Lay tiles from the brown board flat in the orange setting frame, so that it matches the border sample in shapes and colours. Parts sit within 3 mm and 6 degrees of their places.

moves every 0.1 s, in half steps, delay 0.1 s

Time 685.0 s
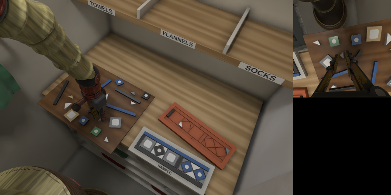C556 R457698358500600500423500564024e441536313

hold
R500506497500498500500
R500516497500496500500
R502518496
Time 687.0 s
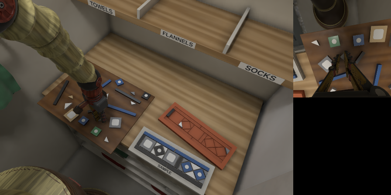C556 R458702358500600500422500563015e442539315

R503474497
R520462496500496500500
R543462496500492500500
R574472496501486502500
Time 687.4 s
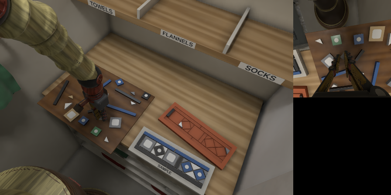C556 R462696358500600500420500560015e443535311

R601486495500480500500
R619494493500476500500
R623496492500476497500
R622498491500476497500
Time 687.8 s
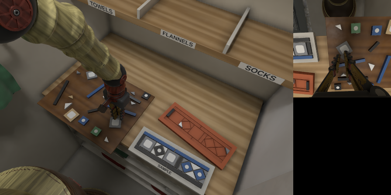C556 R486695357499600500412499547014e456537309

R622498491500474497500
R623498492500474497500
R623498492500474497500
R623498492500476497500
